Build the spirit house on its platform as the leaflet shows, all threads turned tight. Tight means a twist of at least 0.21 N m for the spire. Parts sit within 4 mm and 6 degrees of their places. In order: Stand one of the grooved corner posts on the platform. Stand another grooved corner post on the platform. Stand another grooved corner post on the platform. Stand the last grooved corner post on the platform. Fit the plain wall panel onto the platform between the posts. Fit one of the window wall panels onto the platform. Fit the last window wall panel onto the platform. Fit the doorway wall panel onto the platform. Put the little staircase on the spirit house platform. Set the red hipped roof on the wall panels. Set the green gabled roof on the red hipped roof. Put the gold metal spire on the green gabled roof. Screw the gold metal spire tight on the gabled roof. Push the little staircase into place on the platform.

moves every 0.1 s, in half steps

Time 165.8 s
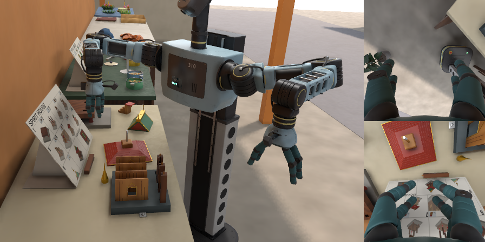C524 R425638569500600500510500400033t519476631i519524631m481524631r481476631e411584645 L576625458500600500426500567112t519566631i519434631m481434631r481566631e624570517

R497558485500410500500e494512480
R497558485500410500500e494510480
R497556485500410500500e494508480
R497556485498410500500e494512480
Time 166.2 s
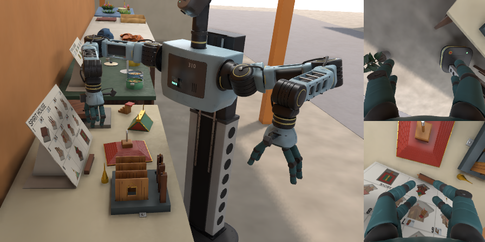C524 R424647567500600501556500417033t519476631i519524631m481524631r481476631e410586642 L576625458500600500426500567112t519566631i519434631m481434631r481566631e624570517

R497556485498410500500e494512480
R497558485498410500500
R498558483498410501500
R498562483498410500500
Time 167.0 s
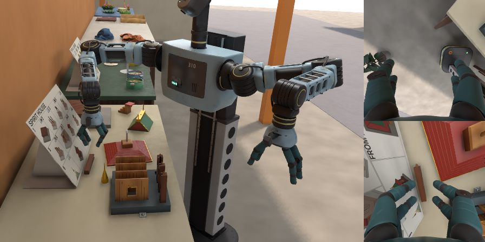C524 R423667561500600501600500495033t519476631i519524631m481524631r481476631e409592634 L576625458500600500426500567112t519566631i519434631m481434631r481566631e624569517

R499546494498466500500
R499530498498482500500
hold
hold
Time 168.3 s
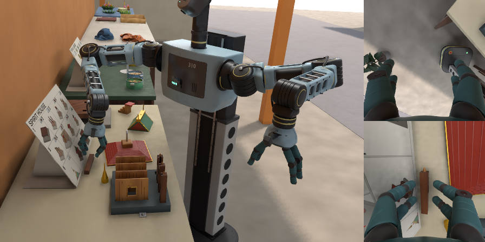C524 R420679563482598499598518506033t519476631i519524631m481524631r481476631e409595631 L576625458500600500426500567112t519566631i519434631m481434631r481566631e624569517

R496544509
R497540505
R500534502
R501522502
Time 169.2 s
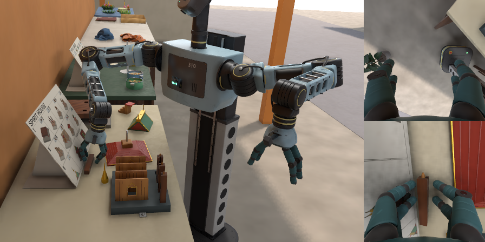C524 R420686564479598499598521506031t519477631i519524631m481524631r481476631e409598629 L576625458500600500426500567112t519566631i519434631m481434631r481566631e624569517

Rt500513500i500487500m500488500r500512500
Rt500504498i500494498m500495498r500505498
Rt500513493i500478489m500480490r500520490
Rt500524486i500463476m500465478r500534478
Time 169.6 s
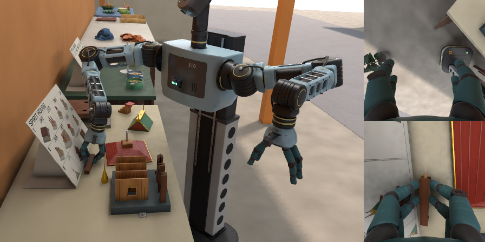C524 R420686564479598499598521506015t519485631i519516631m481516631r481484631e409598630 L576625458500600500426500567112t519566631i519434631m481434631r481566631e624569517

R501496502t500529483i500458470m500460472r500540472
R503484503r500539473
R506466501t500527484r500538474
R512450503
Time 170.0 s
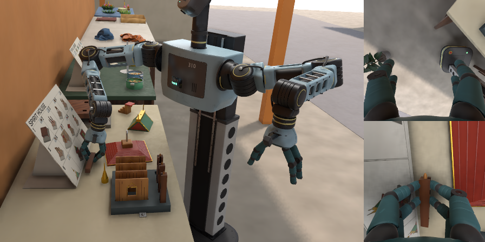C524 R420684564479598498598521506012t519486630i519515631m481515630r481486629e409598630 L576625458500600500426500567112t519566631i519434631m481434631r481566631e624569517

R518436502m500460472
R526430504
R532426503
R536426504502500500500
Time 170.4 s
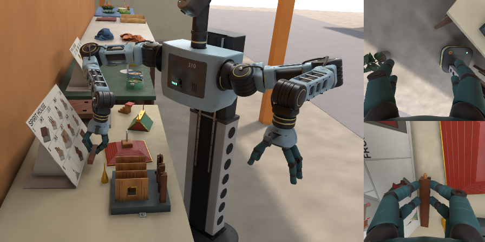C524 R424674564479598498598521506012t519487629i519515631m481515630r481486629e409594632 L576625458500600500426500567112t519566631i519434631m481434631r481566631e624569517

R536430504
R534438504
R528448504
R519466505
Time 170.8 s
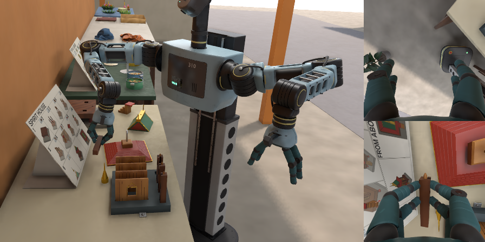C524 R429663564479598499598521506012t519487629i519515631m481515630r481486629e409591632 L576625458500600500426500567112t519566631i519434631m481434631r481566631e624569517

R510480502
hold
hold
hold
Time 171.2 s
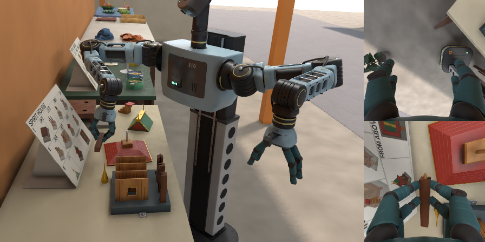C524 R430661564479598499598521506012t519487629i519515631m481515630r481486629e408591632 L576625458500600500426500567112t519566631i519434631m481434631r481566631e624569517

B500500499
B500500493
B500500481
Rt500526486i500459470r500537475 B500500466
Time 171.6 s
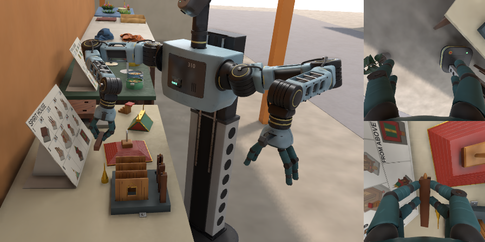C524 R429661568479598500598521503012t519487629i519515631m481515630r481486629e409591635 L571625456500600500428500569112t519566631i519434631m481434631r481566631e622569515

B500500453
B500500441
B500500432
B500500425
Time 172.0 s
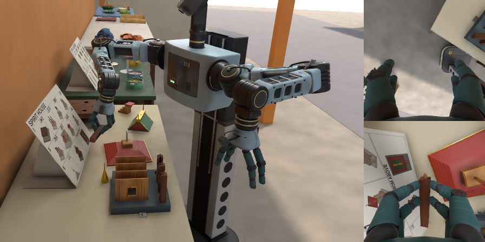C524 R425661586479598504597521486012t519486630i519515631m481515630r481486629e416591654 L546625452500600500441500581112t519566631i519434631m481434631r481566631e608569502

B500500422
B500500421
B500500424
B500500429
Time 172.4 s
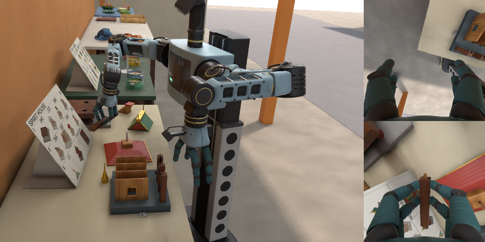C524 R425661610481598508591521465012t519486630i519515631m481515630r481486629e431591678 L513625453500600500460500592112t519566631i519434631m481434631r481566631e585569488

B500500437
B500500447
B500500459
B500500473
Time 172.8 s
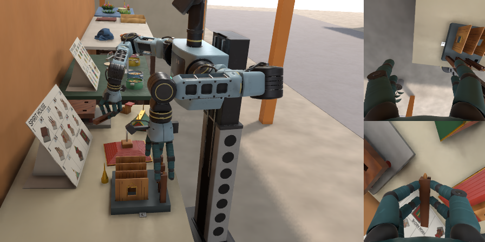C524 R428661625482598511585521452012t519486630i519515631m481515630r481486629e445591693 L493625457500600500473500596112t519566631i519434631m481434631r481566631e567569481

B500500487
hold
hold
B500500500
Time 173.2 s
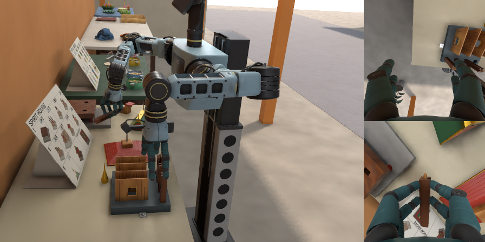C524 R428661626482598511585521451012t519486630i519515631m481515630r481486629e447591695 L491625457500600500475500597112t519566631i519434631m481434631r481566631e564569480

Re504524500
Re511546507
Re516564509
Ri500459469m500460471e520570508
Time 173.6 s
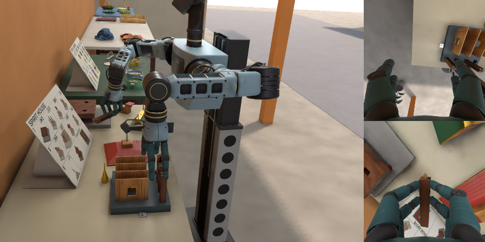C524 R428661626482598511585521451012t519486630i519515631m481515630r481486629e449596695 L491625457500600500475500597112t519566631i519434631m481434631r481566631e564569480

Re523574504
Re523574500
Re526578497
Re529580491
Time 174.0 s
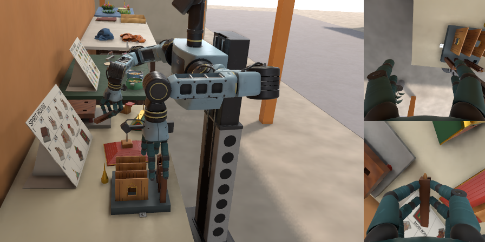C524 R428661626482598511585521451012t519486630i519515631m481515630r481486629e452607696 L491625457500600500475500597112t519566631i519434631m481434631r481566631e564569480

Re531582486
R501500502e535586480
Re540588475
R502494506500510500500
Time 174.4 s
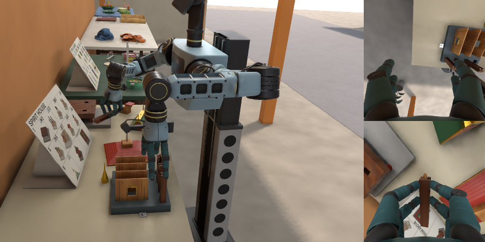C524 R428661626483598510585520451012t519486630i519515631m481515630r481486629e457621693 L491625457500600500475500597112t519566631i519434631m481434631r481566631e564569480

R502488510497526499500e511526489
R500480517497544497500e493488503
R497474520496556495500e483466511
R494468524493564494500e479450518
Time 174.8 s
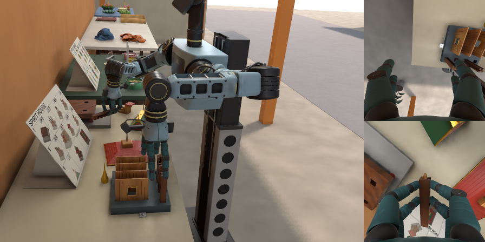C524 R428658629487598512572518433012t519486630i519515631m481515630r481486629e458622693 L491625457500600500475500597112t519566631i519434631m481434631r481566631e564569480

R493466526492570495500e481440524
R490464529489578493500e488444526
R488464530489582493500e498458522
R481464530487588494500
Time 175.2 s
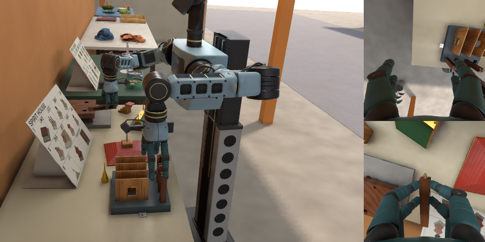C524 R427652633495599511539512408012t519486630i519515631m481515630r481486629e456614697 L491625457500600500475500597112t519566631i519434631m481434631r481566631e564570480

R478466532488590496500
R474466533487596499500
R471468532485598501500
R469468531486602503500
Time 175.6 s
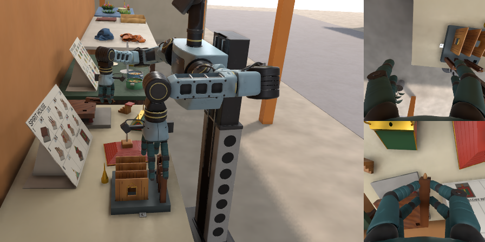C524 R422647638500600504487504401012t519486630i519515631m481515630r481486629e458611700 L491625457500600500475500597112t519566631i519434631m481434631r481566631e564569480

R466470530489604504500t500525487i500459468m500460470r500537476
R462470529493608503500
R459474528496610501500
R459476528489612493500
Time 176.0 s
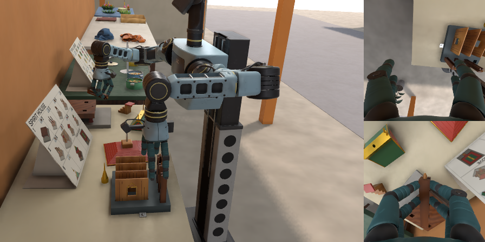C524 R416643642501600500434500425012t519486630i519515630m481515630r481486630e459609702 L491625457500600500475500597112t519566631i519434631m481434631r481566631e564569480

R457478529477612483500
R457482529458614479500
R457484529445614480500
R458488531440614488500
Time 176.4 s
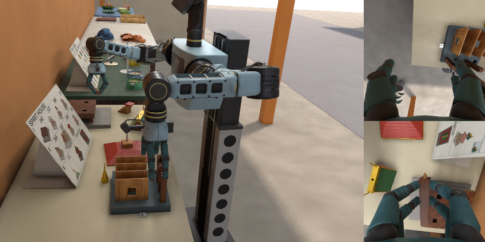C524 R409640645505597476403499478012t519486630i519515630m481515630r481486630e462608705 L491625457500600500475500597112t519566631i519434631m481434631r481566631e564569480

R460488530437614496500e593404576
R465490526440608505500e598324572
R470492518445598514500
R471494515452592520500
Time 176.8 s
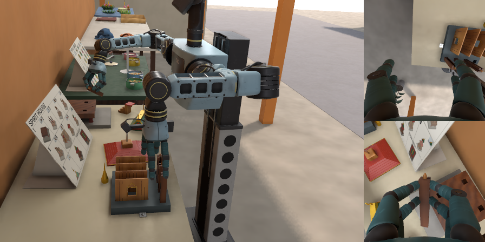C524 R403639648481584450406500535012t519486630i519515630m481515630r481486630e477588716 L491624458500600500475500597112t519566631i519434631m481434631r481566631e564569480

R473498519457594527500
R472500528461598532500
R479500525463592533500e479308403
R490500512468578533500e429314360
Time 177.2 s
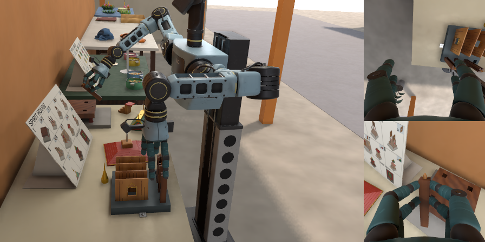C524 R397638653443568454437499577012t519486630i519514630m481515630r481486630e482560712 L491624458500600500475500597112t519566631i519434631m481434631r481566631e564569480

R494502500474566533500e403362355
R490508502480556537500
R488514513483548540500
R489516521484534544500e451564523
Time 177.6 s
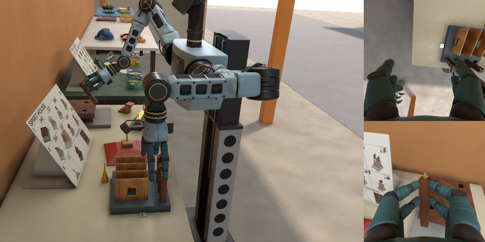C524 R394639652419549467462500593012t519486630i519514630m481514630r481486630e469544694 L491625457500600500475500597112t519566631i519434631m481434631r481566631e564570480

R492518524485520546500e472592555
R493518522485508546500e485606568
R496518517486502544500
R497516510488500541500
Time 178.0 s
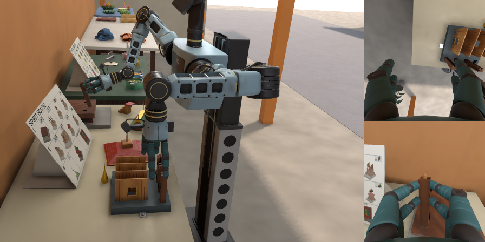C524 R392641656408525469468499595012t519486630i519514630m481514630r481486630e465559703 L491624458500600500475500597112t519566631i519434631m481434631r481566631e564569480

R498516507489500538500
R500514506487500535500
R502510506488500532500e525596538
R504506505492500524500e522574526
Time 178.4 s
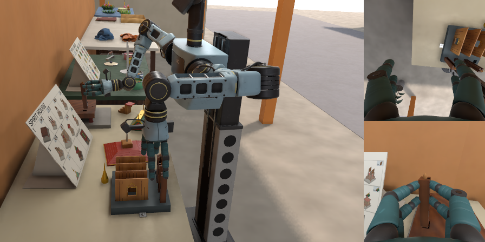C524 R392643656405506468468500595012t519486630i519514630m481514630r481485630e467576710 L491624457500600500475500597112t519566631i519434631m481434631r481566631e564569480

R503504503
R503500501498500507500
hold
hold
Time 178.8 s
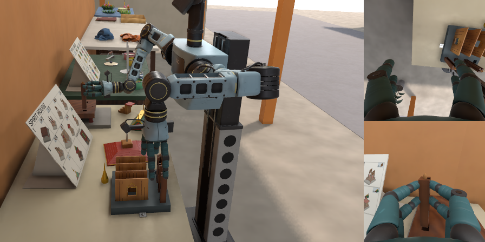C524 R392643656405501468468499595012t519486630i519514630m481514630r481485630e469581712 L491625457500600500475500597112t519566631i519434631m481434631r481566631e564569480

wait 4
R502500499
hold
hold
hold
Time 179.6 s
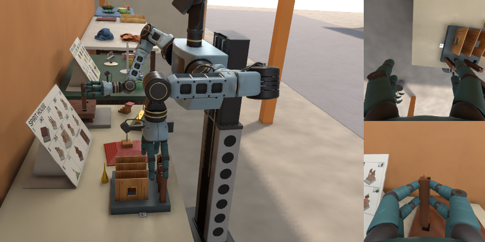C524 R392643656405501468468499595012t519486630i519514630m481514630r481485630e469582712 L491625457500600500475500597112t519566631i519434631m481434631r481566631e564569480

R503500503500502500500
R501504504
R501508504498504501500
R500512504
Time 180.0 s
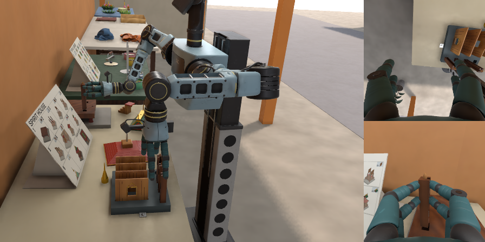C524 R392644656405501469469499595012t519486630i519514630m481514630r481485630e470583713 L491625457500600500475500597112t519566631i519434631m481434631r481566631e564569480

R502510506
R502510506500502500500
R501508504e503512501
R501508502e501512504
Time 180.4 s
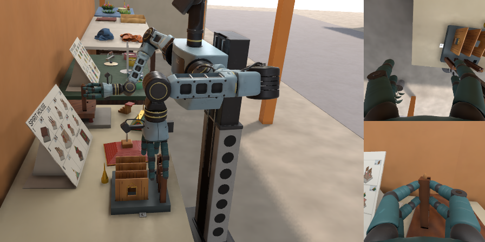C524 R392646657404501470470500596012t519486630i519514630m481514630r481485630e472587714 L491625457500600500475500597112t519566631i519434631m481434631r481566631e564569480

R502510499e496510501
R502510499e494508500
R502510499e490504495 Le499504498
R503510501
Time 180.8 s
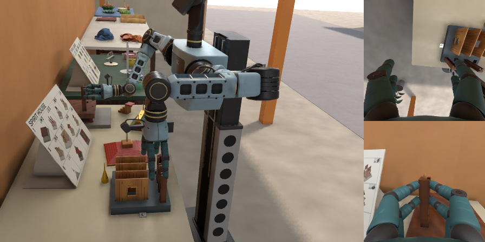C524 R392647657404501470470499596012t519486630i519514630m481514630r481485630e471588714 L491624457500600500475500597112t519566631i519434631m481434631r481566631e564570480

hold
hold
R501506502
hold
hold
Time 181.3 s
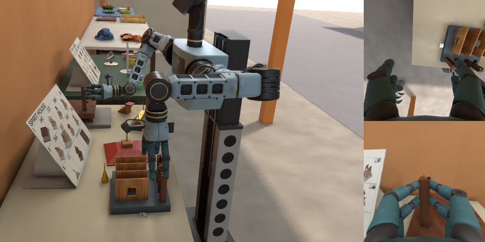C524 R392647657405500470470499595012t519486630i519514630m481514630r481486630e470588713 L491625457500600500475500597112t519566631i519434631m481434631r481566631e564570480

hold
R500502506499496498500
R500502506499494498500
R500504506
R501506504
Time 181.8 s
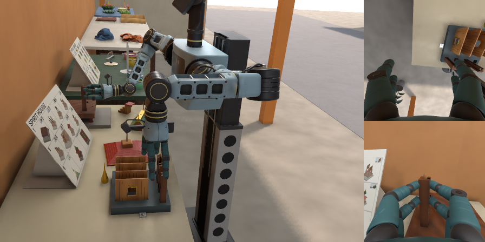C524 R392647657405501468468500595012t519486630i519514630m481514630r481485630e472588714 L491625457500600500475500597112t519566631i519434631m481434631r481566631e564570480

R501510504
R501512504
R503514503
R503512501
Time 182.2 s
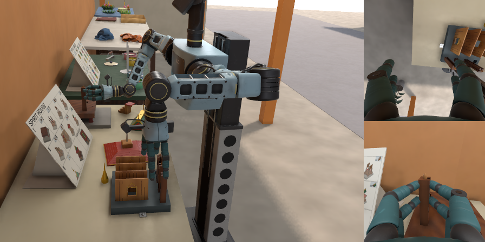C524 R392649657405501467467500595012t519486630i519514630m481514630r481485630e471588713 L491625457500600500475500597112t519566631i519434631m481434631r481566631e564570480

R503510501
hold
hold
hold
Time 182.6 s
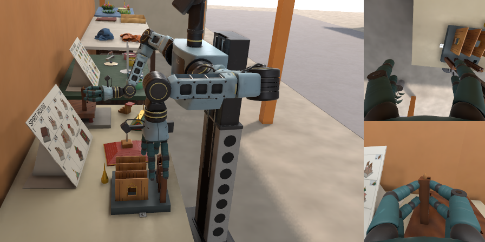C524 R392650657405501467467500595012t519486630i519514630m481514630r481485630e469588713 L491625457500600500475500597112t519566631i519434631m481434631r481566631e564570480

hold
R501506504
R501510504m500461471r500538474e479494489
R501514502e456486474
R501516502e438474461
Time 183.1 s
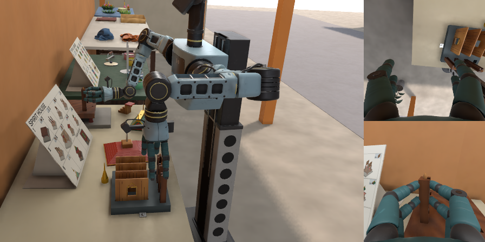C524 R392651657406500467467500594012t519486630i519514630m481514630r481485630e466587711 L491625457500600500475500597112t519566631i519434631m481434631r481566631e564570480

R501514502e428464450
R501508504e428462444
Re447472456
hold
